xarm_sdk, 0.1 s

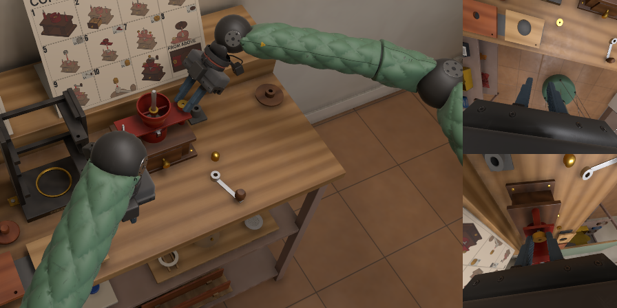R 839 267 941, -19 59 -79, -95 -30 0, 26. L 508 508 1062, 0 1 -100, 12 -99 0, 30. Camera -17 624 2065, 49 -30 -82, -36 -93 12
right.set_servo_cartesian([838.8, 267.0, 941.2, 180.0, 38.2, -72.6])
right.set_gripper_position(201)
left.set_servo_cartesian([508.3, 507.7, 1062.0, -179.7, -0.2, 7.2])
left.set_gripper_position(229)

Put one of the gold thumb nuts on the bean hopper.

right.set_servo_cartesian([838.6, 267.0, 938.7, 179.9, 38.2, -72.6])
right.set_gripper_position(126)
left.set_servo_cartesian([508.4, 507.6, 1062.0, -179.7, -0.2, 7.2])
